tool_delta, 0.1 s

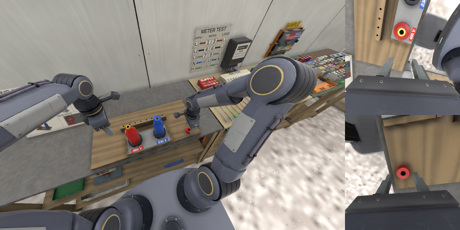R 105 606 383, 0 100 0, -29 0 96, 56. L -275 428 264, 0 100 1, 52 0 -85, 48. Base. Camera 677, 0 78 62, 100 0 0

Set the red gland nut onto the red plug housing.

R500500500500500500500 L456495498499499461500 B500500500
